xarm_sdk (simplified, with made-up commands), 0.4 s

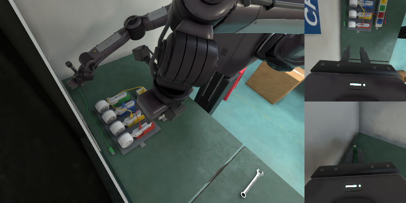R 704 -506 34, 37 -65 -67, -87 -49 0, 11. L 596 135 401, 0 -22 -98, -100 0 0, 29. Base. Camera 750 287 734, -42 -45 -79, -79 61 7
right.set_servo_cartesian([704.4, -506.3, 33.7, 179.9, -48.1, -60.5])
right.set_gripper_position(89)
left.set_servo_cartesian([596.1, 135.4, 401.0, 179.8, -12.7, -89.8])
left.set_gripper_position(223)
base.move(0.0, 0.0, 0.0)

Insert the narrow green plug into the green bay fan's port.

right.set_servo_cartesian([695.6, -507.4, 116.4, 182.5, -49.1, -55.7])
right.set_gripper_position(2)
left.set_servo_cartesian([595.3, 135.2, 401.2, 179.8, -12.7, -89.8])
base.move(-0.2, -0.2, 0.0)
